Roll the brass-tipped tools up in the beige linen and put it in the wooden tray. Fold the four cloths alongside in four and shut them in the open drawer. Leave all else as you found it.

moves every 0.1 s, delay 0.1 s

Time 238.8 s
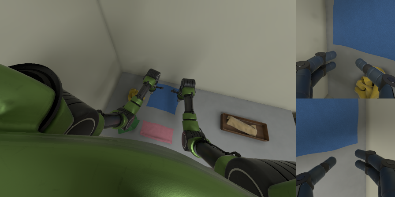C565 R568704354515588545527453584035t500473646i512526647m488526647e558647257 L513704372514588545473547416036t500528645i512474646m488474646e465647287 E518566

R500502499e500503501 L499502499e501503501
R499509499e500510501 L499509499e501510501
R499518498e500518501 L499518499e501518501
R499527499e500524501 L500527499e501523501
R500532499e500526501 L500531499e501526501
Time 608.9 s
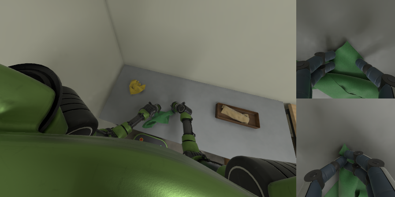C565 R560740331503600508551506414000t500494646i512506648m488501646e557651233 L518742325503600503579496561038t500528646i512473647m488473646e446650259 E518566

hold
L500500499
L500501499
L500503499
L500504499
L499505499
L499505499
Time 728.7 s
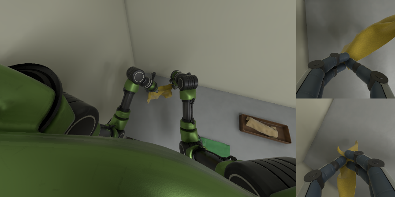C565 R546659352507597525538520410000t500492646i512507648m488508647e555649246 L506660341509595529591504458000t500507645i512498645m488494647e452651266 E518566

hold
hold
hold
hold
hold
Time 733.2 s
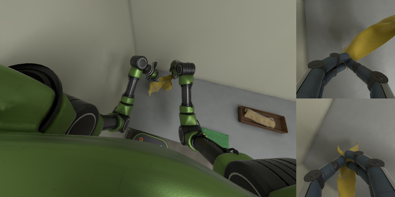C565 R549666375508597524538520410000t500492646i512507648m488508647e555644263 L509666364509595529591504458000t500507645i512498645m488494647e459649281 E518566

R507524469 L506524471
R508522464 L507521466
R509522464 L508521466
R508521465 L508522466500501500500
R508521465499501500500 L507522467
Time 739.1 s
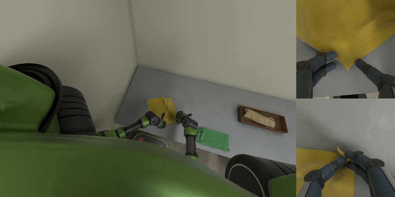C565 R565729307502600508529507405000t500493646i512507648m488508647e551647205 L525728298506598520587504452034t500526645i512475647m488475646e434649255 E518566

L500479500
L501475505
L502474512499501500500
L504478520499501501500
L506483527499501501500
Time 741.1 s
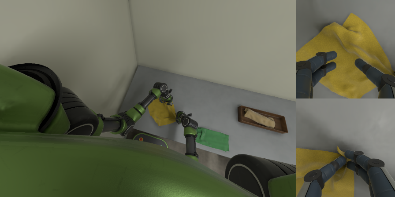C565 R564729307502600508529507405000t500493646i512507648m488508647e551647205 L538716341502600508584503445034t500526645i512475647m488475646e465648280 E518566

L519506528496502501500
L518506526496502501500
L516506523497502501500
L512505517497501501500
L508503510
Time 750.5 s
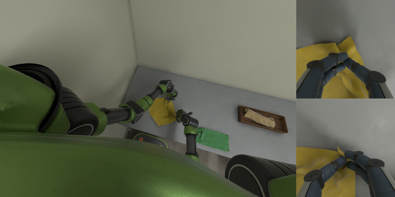C565 R564724308503600508529507405000t500493646i512507648m488507647e551647205 L550725352500600500596500471000t500504645i512496646m488494646e479641296 E518566

Lt500498499
Lt500498499
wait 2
Li500502499
hold
Lt500499499
Lt500507500i500494500m500494500
Lt500518501i500482501m500484501
Lt500523500i500480500m500479500
Lt500518500i500481500m500483500
Li500489500
hold
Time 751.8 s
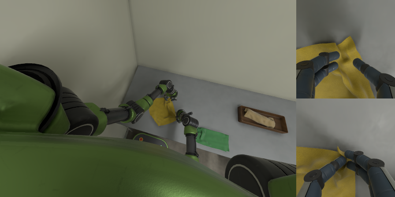C565 R564724308503600508529507405000t500493646i512507648m488507647e551647205 L550725352500600500596500471035t500527645i512476646m488475647e479641296 E518566

hold
hold
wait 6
R498499500 L497499500 B500498500
R495499500 L495499501 B500496500
R493499501 L493499501 B500494500
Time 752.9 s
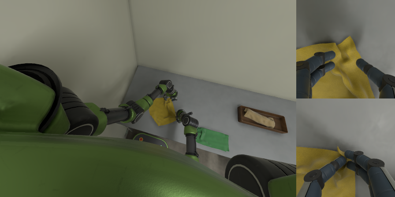C565 R564724308503600508529507405000t500493646i512507648m488507647e551647205 L550725352500600500596500471040t500529645i512472647m488472647e479641295 E518566

R490499502 L491499501 B500491500
R488499503 L488500502 B501489500
R486500503 L485500503 B501488500
R484500504 L484500504 B501486500
R482500504 L482499505 B500485500
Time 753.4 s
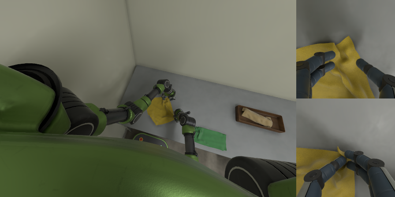C565 R559724310503600508529507405000t500493646i512507648m488507647e552647205 L545725353500600500596500472040t500529645i512472647m488472647e476642295 E518566

R481499504 L481499504 B500485500
R481499504 L480499504 B501485500
R480499505 L480499504 B501485500
R481500505 L482499505 B500486500
R482500505 L483500504 B500487500
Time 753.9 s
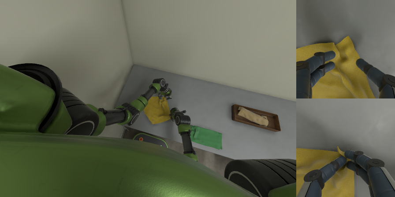C565 R551724312503600508529507405000t500493646i512507648m488507647e557648207 L537725356500600500596500472040t500529645i512472647m488472647e472644293 E518566

R484499503 L484500503 B501488500
R486499503 L486499503 B501490500
R489499502 L489499503 B500492500
R491499502 L491499502 B500495500
B500497500
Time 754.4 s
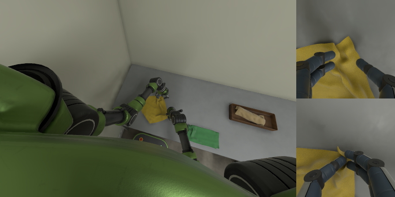C565 R546724313503600508529507405000t500493646i512507648m488507647e558648209 L532725357500600500596500472040t500529645i512472647m488472647e469644293 E518566

R496499500
hold
L499500499
hold
hold
L500499499500502500500t500498500i500501500m500502500
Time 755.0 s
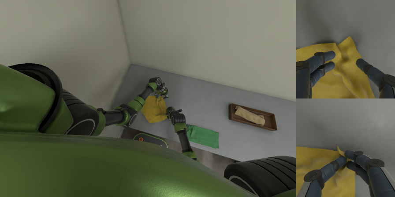C565 R545724314503600508529507405000t500493646i512507648m488507647e559648209 L531725357500600500596500471040t500529645i512472647m488472647e469645292 E518566

L500499499500504500500t500493498i500505499m500506499
L501499499500508500500t500497500i500502500m500502500
L502499498500511500500t500501500
L503500497500515500500t500503501
L503500497500518500500m500499500
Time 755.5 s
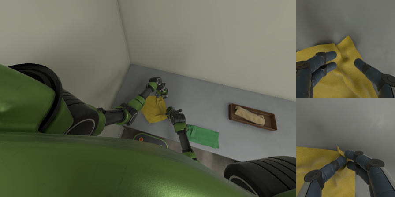C565 R545724314503600508529507405000t500493646i512507648m488507647e559648209 L531725357500600500593500462034t500526645i512475646m488475646e471644294 E518566

L503501497500520500500
L503501497500520500500
L503502496500520500500
L503503496500520500500
L504503496500520500500
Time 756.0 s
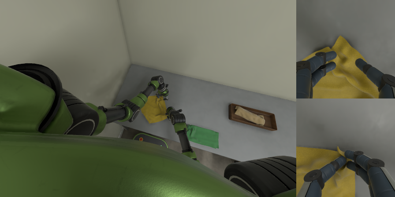C565 R545724314503600508529507405000t500493646i512507648m488507647e559648209 L533726356500600501578500438036t500527645i512474646m488474646e474641299 E518566

L504504496499520500500
L504505497499519500500
L503506497500517500500
L502505497500512500500
L501504498500508500500
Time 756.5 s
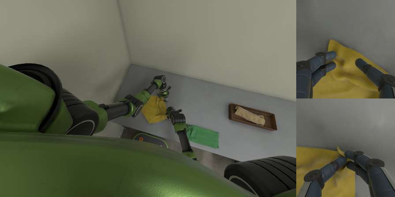C565 R545724314503600508529507405000t500493646i512507648m488507647e559648209 L534728355500600500559500419036t500527645i512474646m488474646e479637304 E518566

hold
L500501499500502500500
hold
hold
hold
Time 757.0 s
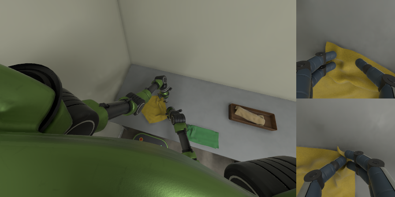C565 R545724314503600508529507405000t500493646i512507648m488507647e559648209 L535729355500600500554500416036t500527645i512474646m488474646e480636306 E518566

L500500499
L500502500
L500504500
L500506500
L500506499
L500504500
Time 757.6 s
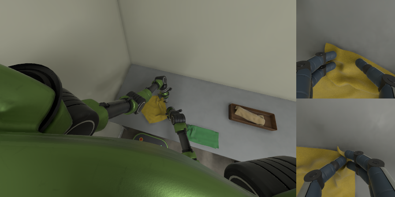C565 R545724314503600508529507405000t500493646i512507648m488507647e559648209 L535731355500600500555500416036t500527645i512474646m488474646e481635307 E518566

hold
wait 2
L499500499
L499501499
L500503499
L500504499
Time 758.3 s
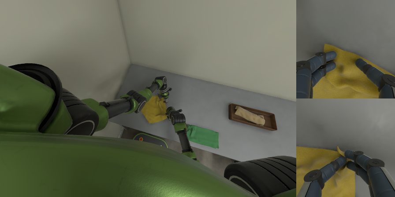C565 R545724314503600508529507405000t500493646i512507648m488507647e559648209 L535732355500600500554500416036t500527645i512474646m488474646e482634308 E518566

L500504499
L499503499
L499504498
Li500499501
Lm500499501
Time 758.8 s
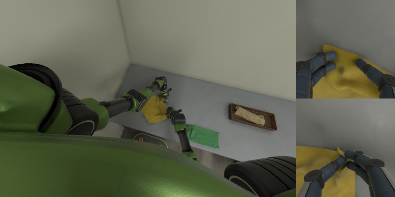C565 R545724314503600508529507405000t500493646i512507648m488507647e559648209 L536733355500600500555500416036t500527645i512475646m488475646e483633310 E518566

Li500498501
hold
Lm500498501
hold
L499503498t500495500i500504500m500504500
L499502498
L500502497
L500502496t500496500i500504500m500504500
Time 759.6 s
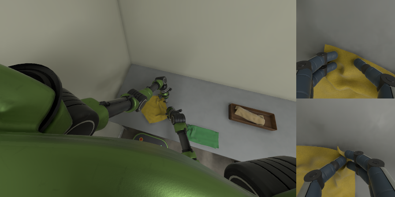C565 R545724314503600508529507405000t500493646i512507648m488507647e559648209 L536733356500600500555500416029t500524645i512477646m488477646e483633310 E518566

Lt500496501m500504501
L499502495t500496501i500503501
L499502496t500495500i500503501m500504501
L499503496t500494499i500504500m500505500
L499503496t500494500i500505500m500505500
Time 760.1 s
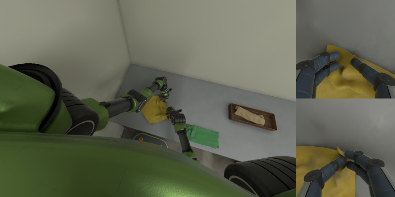C565 R545724314503600508529507405000t500493646i512507648m488507647e559648209 L536733355500600500555500416019t500518646i512482646m488482647e483633309 E518566

L500502496t500495500i500504500m500505500
L500502496t500495500i500504500m500504500
L500503496t500495500i500504500m500504500
Lt500495500i500504501m500504501
L499503496t500495500i500504501m500504501
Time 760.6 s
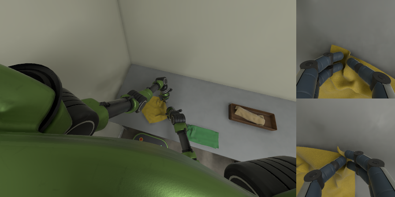C565 R545724314503600508529507405000t500493646i512507648m488507647e559648209 L536733354500600500554500416006t500510645i512488646m488489646e483633309 E518566

L499503496t500495500i500504500m500504500
Lt500494500i500505500m500505500
L499503496t500498500i500506500m500505500
Lt500499499i500501500m500506500
Lm500507499
